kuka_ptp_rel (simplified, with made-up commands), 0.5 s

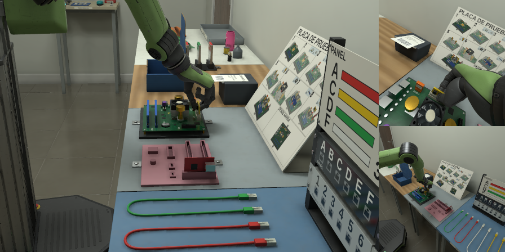R joints -49 123 115 -20 134, 477 -339 858, 3 17 -99, 99 -10 1, 2, tips 15 38 124, 20 56 124, 7 55 124, -10 43 56. Torso joints 641. Base. Camera 154 -1429 1273, 24 89 -39, 97 -26 2

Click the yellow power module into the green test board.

PTP_REL {A1 0.15, A2 -0.92, A3 0.73, A4 -0.79, A5 -1.05}
GRIP(0.0)
SET_torso({t1 2.1})
